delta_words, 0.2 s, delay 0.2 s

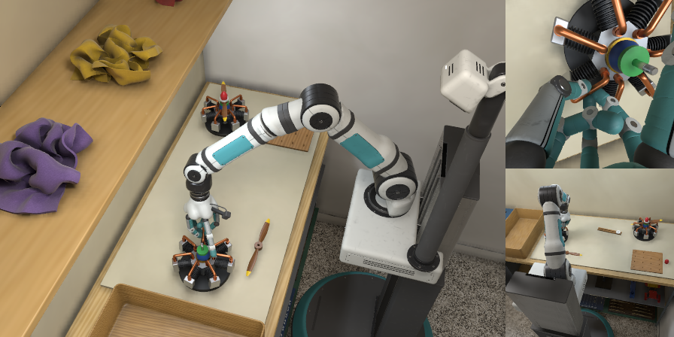R -160 1363 965, 0 98 -20, -100 -1 -4, 6, tips 0 -11 146, 112 -36 129, 6 9 147, -7 9 147, 20 7 93. Base. Camera 1487, 0 74 67, 100 0 0

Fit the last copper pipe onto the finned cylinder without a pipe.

R right 1 down 4 near 3 tipaway 5 close 6t500509495i499501500m494493496r506493495l500500501 B500500500
